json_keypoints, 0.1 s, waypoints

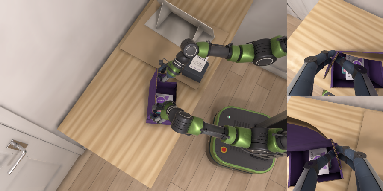R 739 -17 981, 51 5 -86, 10 -100 -1, 0, tips 0 -5 144, 12 8 146, -12 13 146. L 716 195 982, 51 6 -86, 13 -99 0, 0, tips 0 5 143, 12 -6 146, -12 -15 146. Base. Camera 679 510 2144, 9 -32 -94, -96 -26 0
{"right": {"points": [677.5, -23.6, 1083.9, 738.2, -7.1, 981.2, 740.2, -27.0, 981.1], "thumb": [0.0, -4.6, 144.2], "index": [11.5, 8.1, 146.1], "middle": [-11.5, 12.8, 146.0]}, "left": {"points": [654.1, 187.3, 1084.4, 717.2, 185.0, 981.8, 714.6, 204.9, 981.7], "thumb": [0.0, 5.0, 143.3], "index": [11.5, -6.4, 145.6], "middle": [-11.5, -15.2, 146.1]}, "base": [0.0, 0.0, 0.000]}

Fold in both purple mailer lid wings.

{"right": {"points": [665.7, -14.6, 1075.8, 732.9, -1.3, 976.8, 732.6, -21.2, 975.9], "thumb": [0.0, 8.3, 137.9], "index": [11.5, -4.7, 140.5], "middle": [-11.5, 1.6, 141.8]}, "left": {"points": [644.9, 175.2, 1076.5, 713.1, 177.0, 977.3, 708.3, 196.4, 976.4], "thumb": [0.0, -3.8, 139.3], "index": [11.5, 5.2, 140.4], "middle": [-11.5, -1.7, 140.7]}, "base": [0.3, 0.3, 0.000]}
